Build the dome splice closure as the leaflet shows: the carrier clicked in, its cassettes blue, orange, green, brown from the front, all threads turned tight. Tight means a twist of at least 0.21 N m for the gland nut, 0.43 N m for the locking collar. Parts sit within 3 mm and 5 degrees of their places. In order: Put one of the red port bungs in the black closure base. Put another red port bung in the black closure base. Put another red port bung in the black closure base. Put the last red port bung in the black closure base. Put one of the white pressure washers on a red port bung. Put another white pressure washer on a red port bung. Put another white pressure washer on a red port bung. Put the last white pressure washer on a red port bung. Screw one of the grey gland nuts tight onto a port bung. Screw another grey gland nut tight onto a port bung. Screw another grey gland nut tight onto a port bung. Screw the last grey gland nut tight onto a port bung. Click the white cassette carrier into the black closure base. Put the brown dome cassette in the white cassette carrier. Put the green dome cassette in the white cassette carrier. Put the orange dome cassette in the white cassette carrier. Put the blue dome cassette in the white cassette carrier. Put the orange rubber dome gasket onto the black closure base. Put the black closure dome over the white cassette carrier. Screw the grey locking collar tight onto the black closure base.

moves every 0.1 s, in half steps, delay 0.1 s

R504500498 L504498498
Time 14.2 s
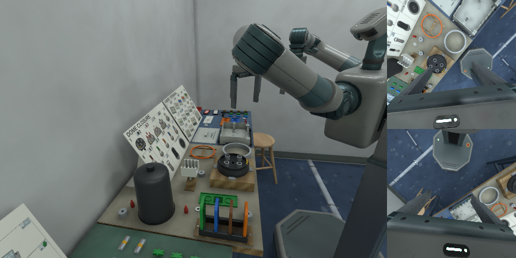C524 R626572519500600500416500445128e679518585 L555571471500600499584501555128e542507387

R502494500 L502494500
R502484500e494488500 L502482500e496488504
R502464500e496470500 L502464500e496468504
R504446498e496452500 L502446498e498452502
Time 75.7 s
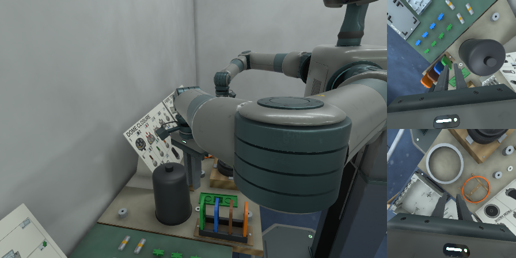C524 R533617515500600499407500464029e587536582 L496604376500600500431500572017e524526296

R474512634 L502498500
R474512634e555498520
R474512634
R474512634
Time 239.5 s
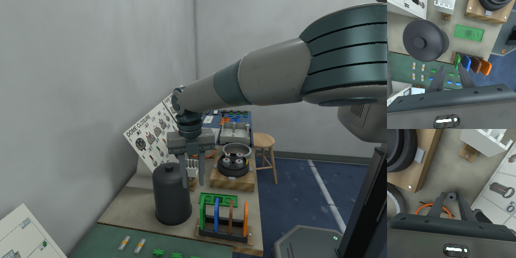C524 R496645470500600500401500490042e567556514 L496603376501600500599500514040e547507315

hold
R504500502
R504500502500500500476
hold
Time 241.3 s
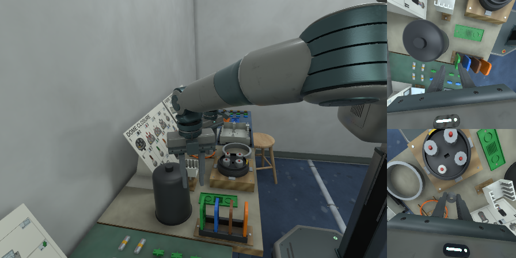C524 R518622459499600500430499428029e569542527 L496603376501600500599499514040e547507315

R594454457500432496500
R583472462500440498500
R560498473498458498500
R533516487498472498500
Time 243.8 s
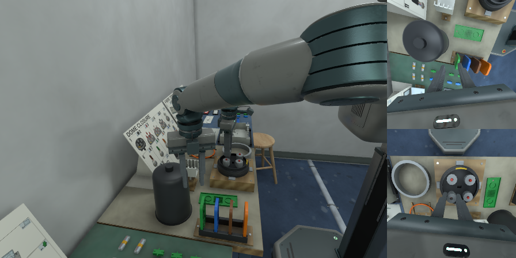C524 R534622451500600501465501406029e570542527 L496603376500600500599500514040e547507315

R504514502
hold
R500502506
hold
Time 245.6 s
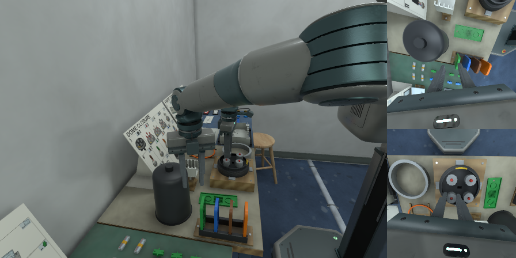C524 R534625451500600500465500406029e570544527 L496603376501600500599500514040e547507315

R504502500500588500500
R504500500500624500500
R504500500500638500500
R504500500500640500500
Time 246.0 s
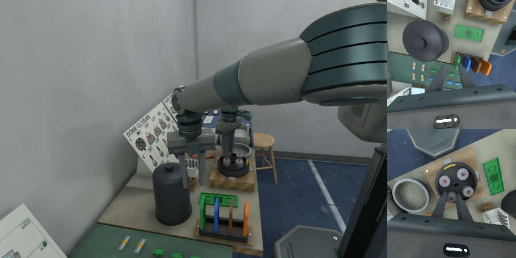C524 R534625451500600500425500433029e570544527 L496603376501600500599500514040e547507315

R504500500500640500500
R504500500500642500500
R504500500500642500500
R504500500500642500500
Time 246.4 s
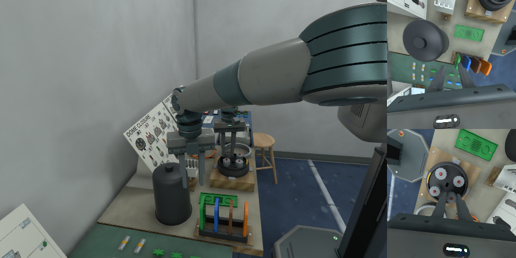C524 R534625451500600500400500508029e570547527 L496603376501600500599500514040e547507315

R506500500500642500500e500516496
R506500500500642500500
R506500500500642500500
R506500500500640500500
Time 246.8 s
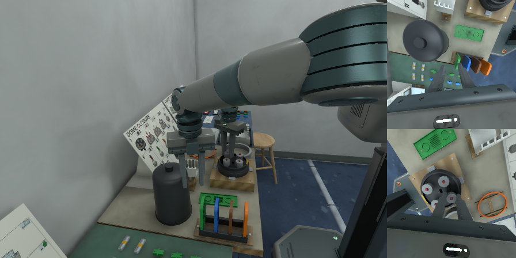C524 R534625451500600500446500584029e571550528 L496603376501600500599500514040e548507315

R506500498500640498500
R506500498500642498500
R506500498500642500500
R506500498500642500500
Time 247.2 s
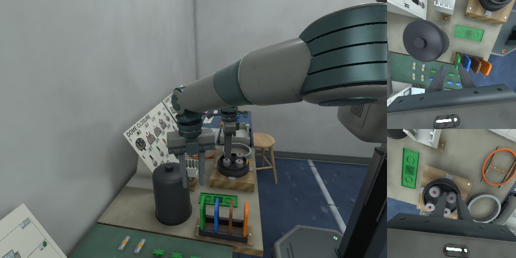C524 R534625451500600500514500599029e572553527 L496603376501600500599500514040e548507315

R506498498498640500500e504520498
R506500498498642500500
R506500496498642500500
R506498496498642500500
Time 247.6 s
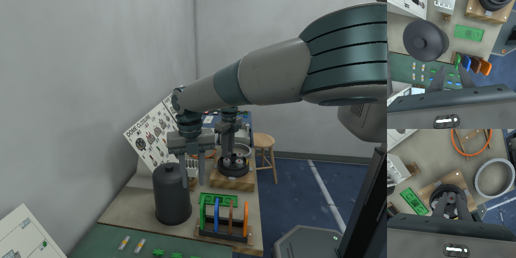C524 R534625452500600500582500558029e572556527 L496603376501600500599500514040e547507315

R506498496498634500500
R506498496498596500500
hold
R504498496498518500500
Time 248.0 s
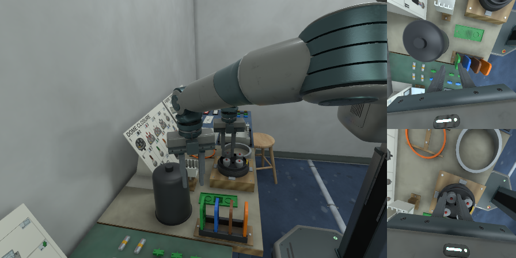C524 R534625452500600500600500493029e573560527 L496603376501600500599500514040e547507315

hold
hold
hold
R502498500500500500500
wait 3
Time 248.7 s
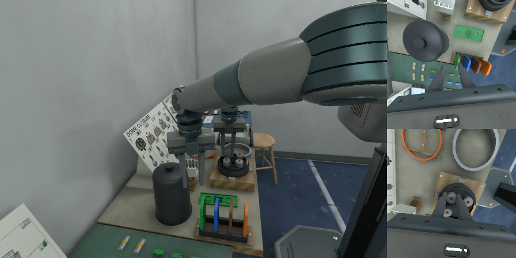C524 R534625452500600500599500489029e573561527 L496603376501600500599500514040e547507315

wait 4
R504498498500498500510
R504498496498488500509
R504498496498454500500
R504498500500414500500
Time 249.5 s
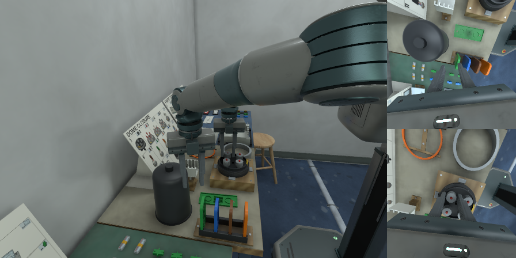C524 R534625451500600500600500492038e573561527 L496603376501600500599500514040e547507315

R504498502500384500500
R504498502500370500500
R502498502500368500500
R502498502500368500500
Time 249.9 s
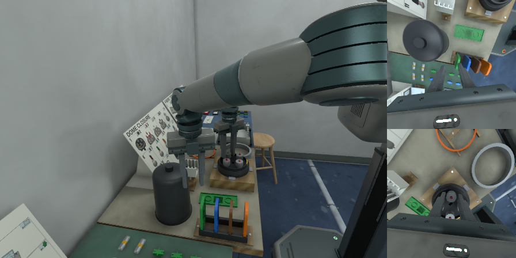C524 R534625451500600500584500554038e573558527 L496603376501600500599500514040e547507315

R502498502500368500500
R502498500498366500500
R502498500498366500500
R502498502498368500500
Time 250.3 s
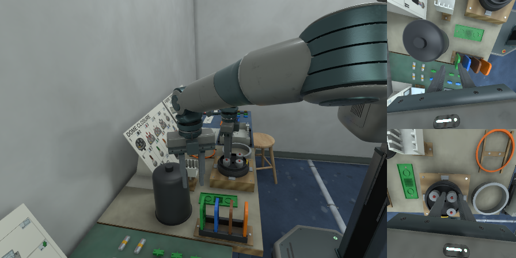C524 R534625451501600500523500597038e572555527 L496603376501600500599500514040e547507315

R502496502500368500500e496476502
R502498502500368500500
R504498502500366500500
R502498500498368500500
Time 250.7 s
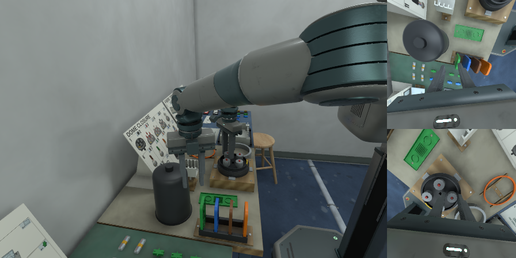C524 R534625451501600501449500586038e571551527 L496603376501600500599500514040e547507315

R502498502498368500500
R502498502500368500500
R502498502500366500500
R504498500500366500500
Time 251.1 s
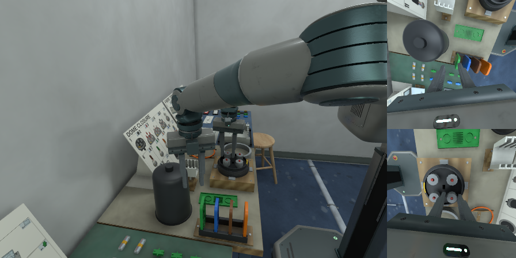C524 R534625451500600500404500526038e571549527 L496603376501600500599500514040e547507315

R502498500500368500500
R504498500500368500500e496480498
R502498502500368500500
R502498502498366500500
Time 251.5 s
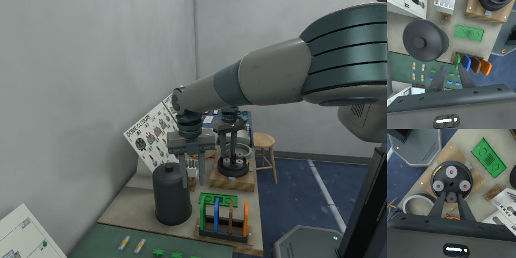C524 R534625451500600501413500452038e570546527 L496603376501600500599500514040e547507315

R502496502500368500500
R504498502500368500500
R504498500500368500500
R502498500500374500500
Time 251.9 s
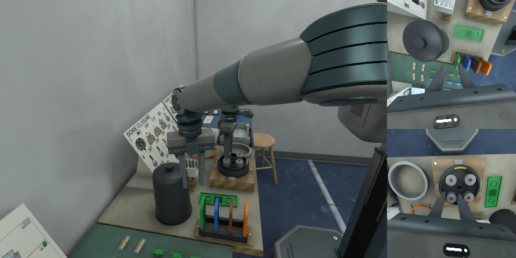C524 R534625451500600500471500404038e570543527 L496603376501600500599500514040e547507315

R502498500500410500500
R502498502500452500500
R502498502500484500500
hold
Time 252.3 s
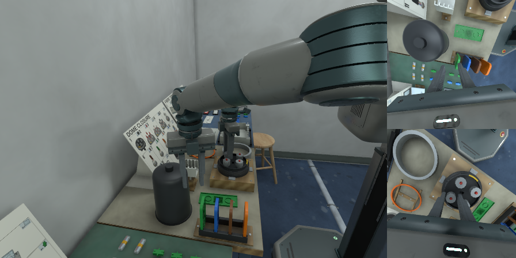C524 R534625451500600500520500402038e570542527 L496603376501600500599500514040e547507315

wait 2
R502498500500502500481
R502498500500510500500
R504498500500546500500
R504498500500586500500
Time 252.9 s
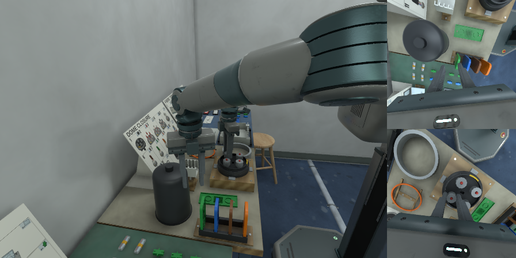C524 R534625451500600500517500401030e570542527 L496603376501600500599500514040e547507315

R504498500500618500500
R504498500500630500500
R504498500500634500500
R504498500500632500500e500510498
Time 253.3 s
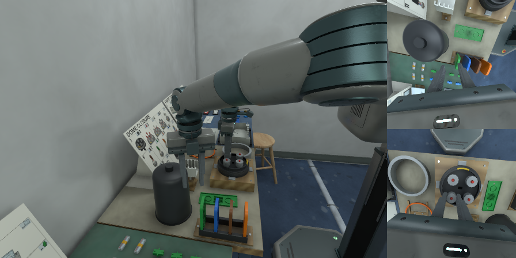C524 R534625451500600500454500411030e570544527 L496603376501600500599500514040e547507315

R504498500500632500500
R504498500500632500500
R504498500500634500500
R504498500500634500500
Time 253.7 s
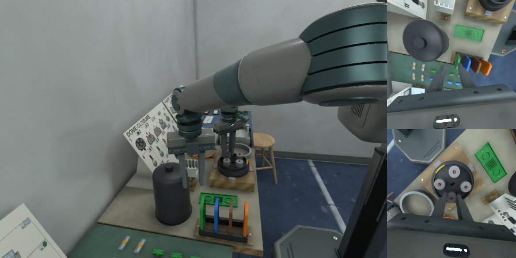C524 R534625451500600500409500459030e570545527 L496603376501600500599500514040e547507315

R504498502500632500500
R506498502500632500500
R506498502500632500500
R506498500500634500500
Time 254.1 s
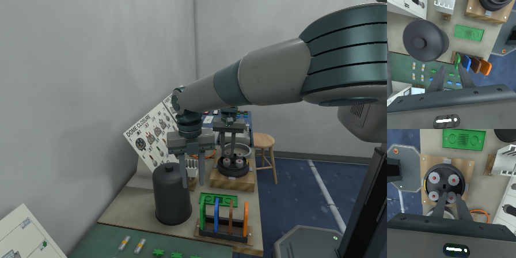C524 R534625451500600500410500543030e571549527 L496603376501600500599500514040e548507315

R506498500500634500500
R506498500500632500500e500512496
R506500500500632500500
R506500500500632500500
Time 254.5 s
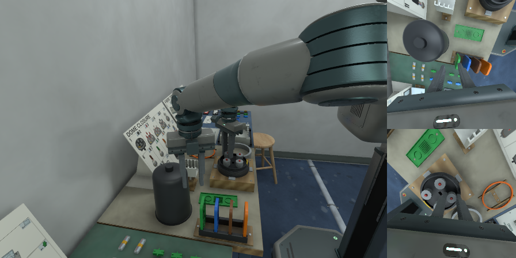C524 R534625451500600500457500590030e571551527 L496603376501600500599500514040e547507315

R506500500500634500500
R506500500500632498500
R506500500500632498500
R506500498500632500500
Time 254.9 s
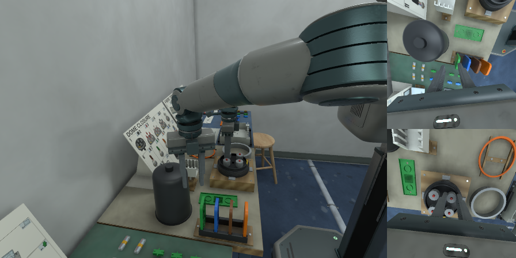C524 R534625451500600500532500595030e572554528 L496603376501600500599500514040e547507315

R506498498500634500500
R506498498500634500500
R506500498498632500500
R506500498498624500500e504522496
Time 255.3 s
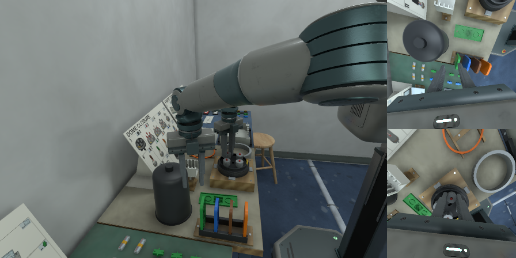C524 R534625451500600500589500546030e573558527 L496603376501600500599500514040e547507315

R506500498498590500500
hold
hold
hold
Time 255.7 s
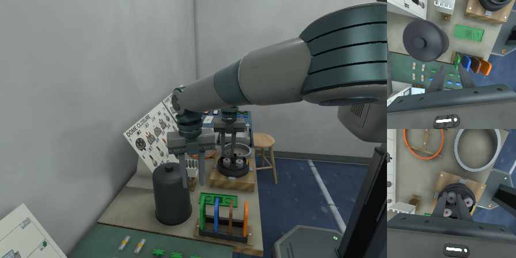C524 R534625451499600500600501490030e573561527 L496603376501600500599500514040e547507315

hold
R502498500500500500500
hold
hold
hold
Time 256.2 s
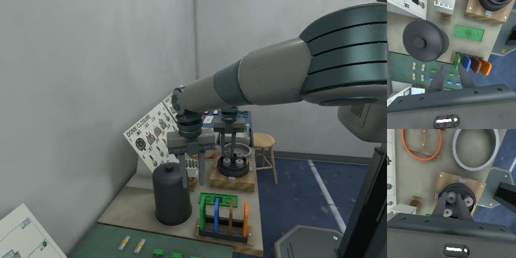C524 R534625451500600500599500488030e573561527 L496603376500600500599500514040e547507315

R502498500500500500500
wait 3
R502498500500500500510
R504498500500498500508
R504498498500488500500
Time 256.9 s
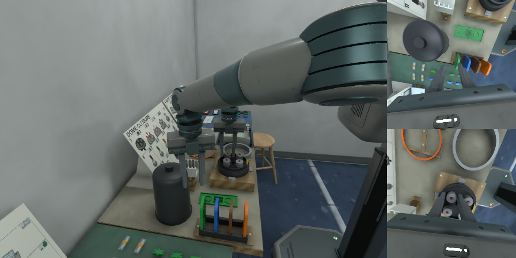C524 R534625451500600500599500488040e573561527 L496603376500600500599500514040e547507315

R506498500500452500500
R504498500500412500500
R504498502500382500500
R502498502500370500500
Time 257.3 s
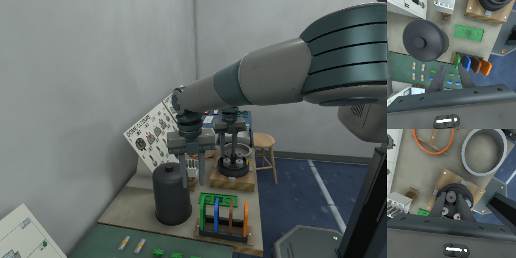C524 R534625451500600500598500519038e573560527 L496603376501600500599500514040e547507315

R502498502500368500500
R502498502500366500500
R502498500500366500500
R502498500500366500500
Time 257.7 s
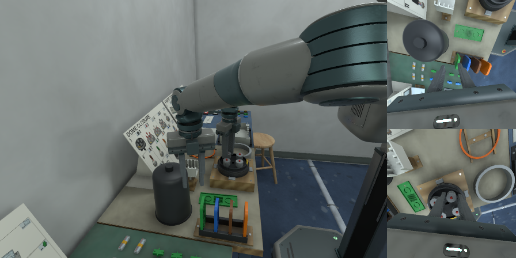C524 R534625451500600500549500587038e572555527 L496603376501600500599500514040e547507315

R504498500500366500500
R502498502500366500500
R502496502498368500500
R502498502500368500500
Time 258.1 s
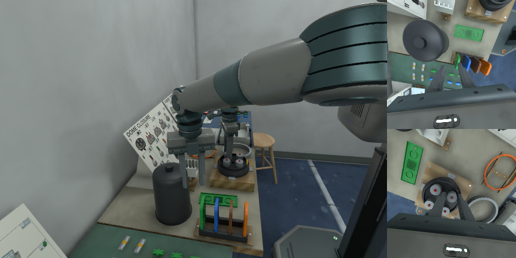C524 R534625451500600500483500599038e571553527 L496603376501600500599500514040e547507315

R504498502500368500500e496480500
R502498500500366500500
R502498500500366500500
R502498500500366500500
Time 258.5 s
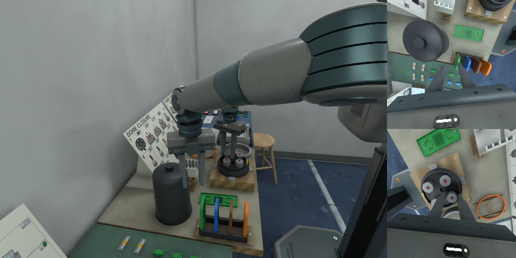C524 R534625451500600500419500559038e571549527 L496603376501600500599500514040e547507315

R504498502500366500500
R504496502500366500500
R502496502500366498500
R502498502500368498500
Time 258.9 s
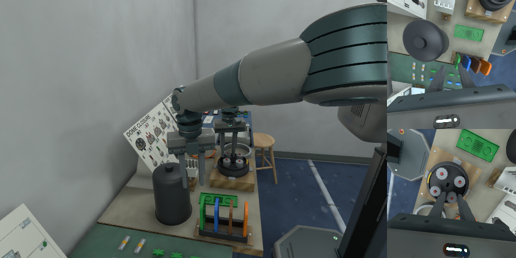C524 R534625451500600500401500485038e570547527 L496603376501600500599500514040e547507315

R502498500500368500500
R502498500500366500500
R502498500500366500500e496486496
R502498502500366500500
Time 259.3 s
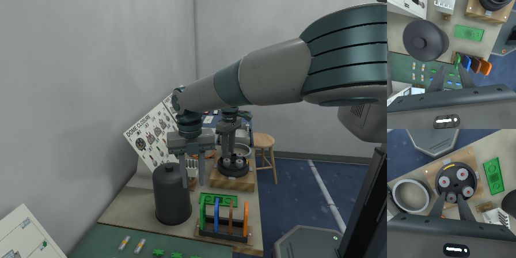C524 R534625451500600500439500420038e570545527 L496603376501600500599500514040e547507315

R504498502500368500500
R504498500500374500500
R502498502500410500500
R502498502500450500500
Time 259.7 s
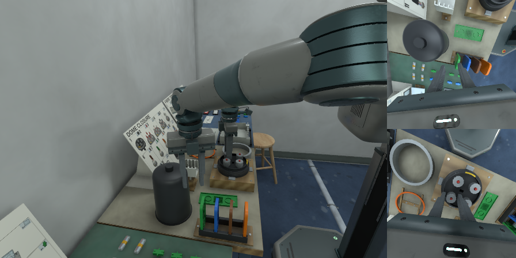C524 R534625451500600500510500401038e570543527 L496603376501600500599500514040e547507315

hold
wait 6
R502498502
hold
hold
